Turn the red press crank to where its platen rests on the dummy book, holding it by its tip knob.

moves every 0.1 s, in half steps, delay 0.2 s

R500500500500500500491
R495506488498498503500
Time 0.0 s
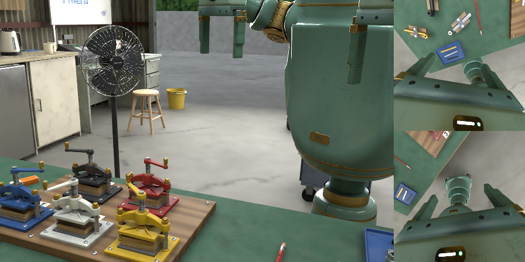C517 R518524466500600500443500582110e497474535 L572527378501600500443501582110e640493366

R486514469494496506479 L502498501
R473526447491494511500
R462538427487492513484
R456546416485492517500
R455550415484490519484
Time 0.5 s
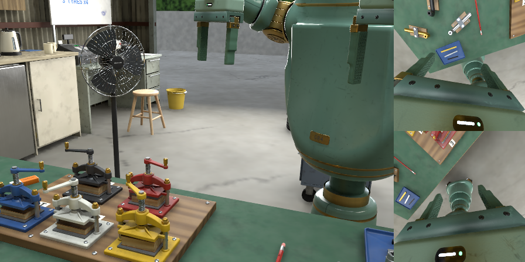C517 R514528457494600495440501580071e497476531 L572527378501600500443501582110e640493366

R457550419484490519500
R457552419484490519487
R457556424484490519500
R456562425484490519500
R460560434483492518500
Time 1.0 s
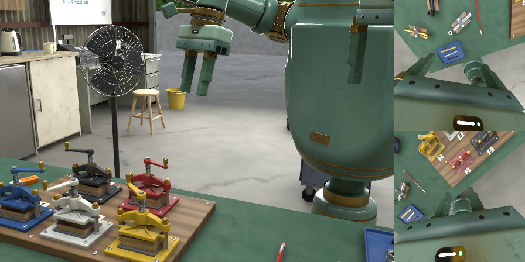C517 R503542435480596482433501574040e498483517 L572527378501600500443501582110e640493366

R466558447486492515500
R474550461488492512500
R482538475491494511500
R491522488
R498508496496500502500
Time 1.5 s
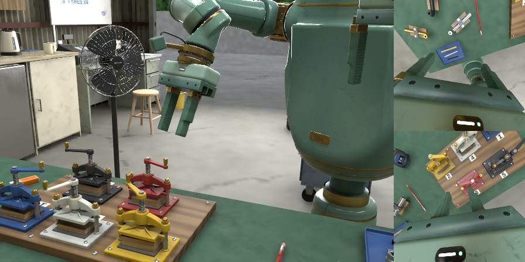C517 R493557420470590469428500569040e499495508 L572527378501600500443501582110e640493366

hold
hold
hold
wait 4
R500514493500500500494
R499528486500498500488
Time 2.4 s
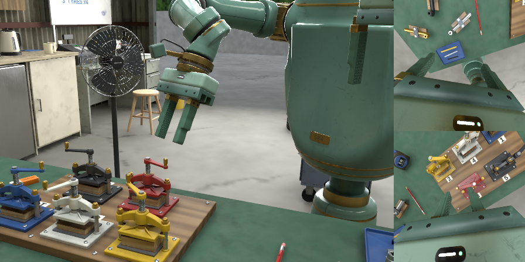C517 R493559419469589467428500569040e499497508 L572527378501600500443501582110e640493366

R496536484
R494536487500500500496
R494526490
R496514495
R497504498
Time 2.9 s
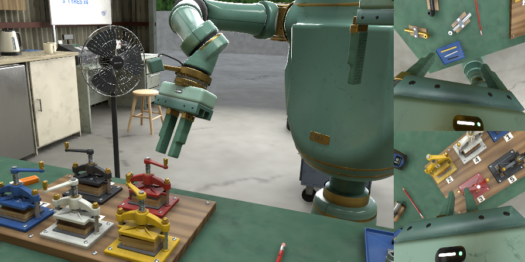C517 R492566416469589467427500569024e500502505 L572527378501600500443501582110e640493366

hold
R502500501
R502500501500500500476
hold
hold
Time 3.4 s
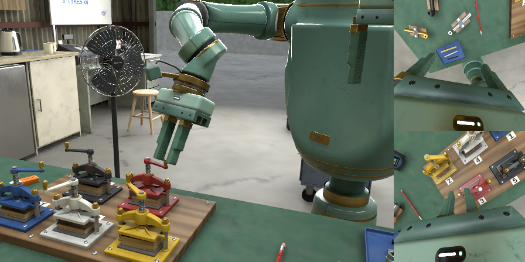C517 R491568415469589467427500569024e500503504 L572527378501600500443501582110e640493366

hold
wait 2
R492498493
R481498484
R467498481
R456498484
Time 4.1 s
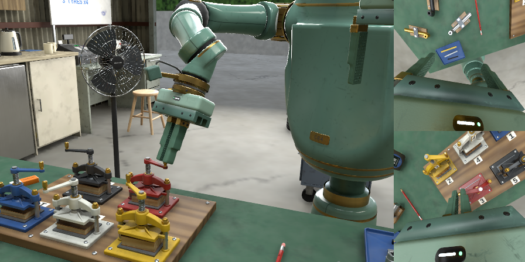C517 R491568414469589467427500569007e501504503 L572527378501600500443501582110e640493366

R443498494
R433498507
R434500529
R445500546e475508543
R463500562
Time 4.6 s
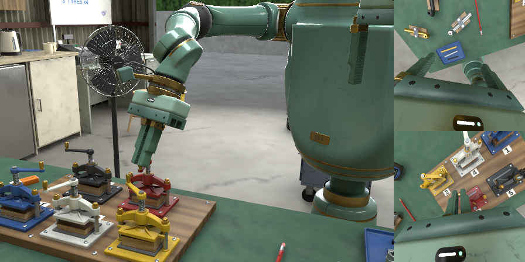C517 R478568411470590467427500568007e502506500 L572527378501600500443501582110e640493366

R482500570
R507500571
R528500567
R546500555
R560500540
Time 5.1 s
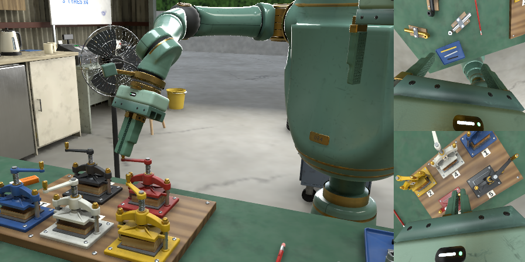C517 R470568426469589466427500569007e495506516 L572527378501600500443500582110e640493366

R570500518
R574500497
R571500474
R560500454
R541500438
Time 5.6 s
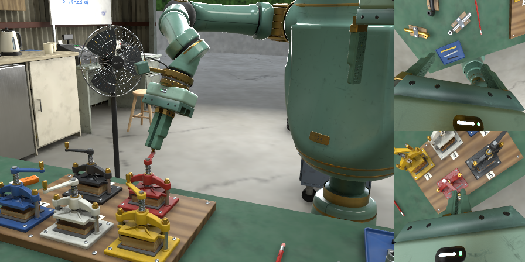C517 R485568435468589467428500569007e492503523 L572527378501600500443501582110e640493366

R521500429
R497500431
R476500435
R456500444
R443500459
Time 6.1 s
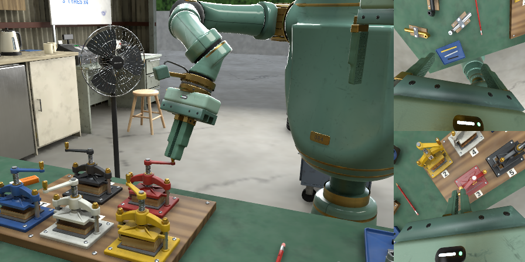C517 R494569420469590468427500569007e498503507 L573527378501600500443501582110e640493366

R432500481
R428500500
R431500522
R441500542
R458500559e468502558
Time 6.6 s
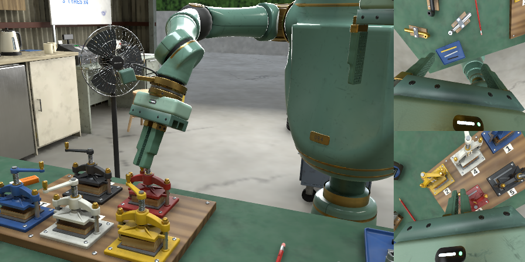C517 R479569411470590467427501569007e503507500 L572527378501600500443501582110e640493366

R476500569e467500569
R501500573
R522500569
R543500558 L502500501
R558500543
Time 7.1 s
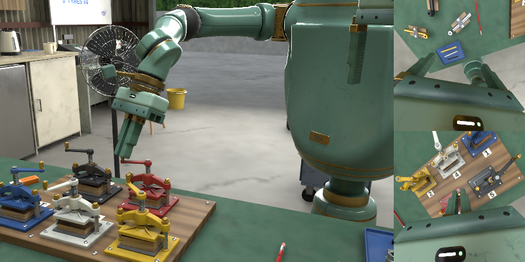C517 R469569426469589467427500569007e495507515 L572527378501600500443500582110e640493366

R570500523
R573500501
R570500479
R564500459
R546500441
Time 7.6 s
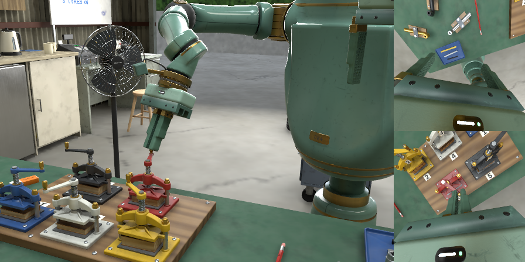C517 R484569435468589467428500569007e492504524 L572527378501600500443501582110e640493366

R526500432
R504500438
R489500447
R484500460
R482500471
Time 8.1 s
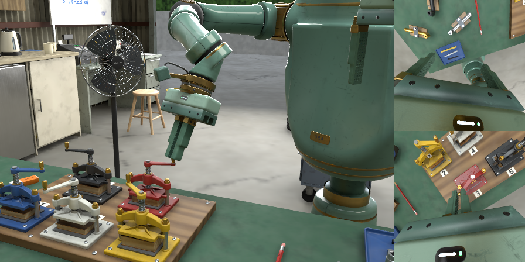C517 R494569421469590468427500569007e498504509 L572528378501600500443501582110e640493366

R482498480
R485498486
R487498490
R487498490
hold
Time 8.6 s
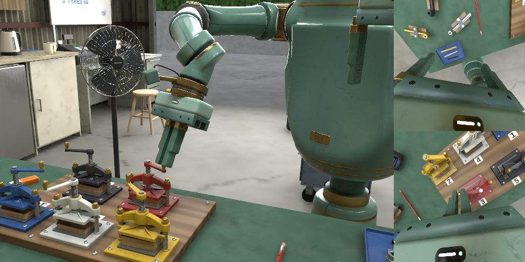C517 R490569414470590468427500569007e501506503 L572527378501600500443501582110e640493366

hold
hold
R495498497498500503528
R500498500498500503533
R503498502
